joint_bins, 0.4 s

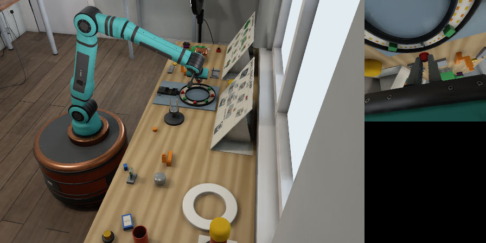R joints 22 11 100 39 71 -102, 754 -136 68, 24 54 -81, -92 40 0, 13. Camera 426 -1578 1029, 12 75 -65, 99 -16 0

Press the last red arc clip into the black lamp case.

127 130 129 128 129 122 0
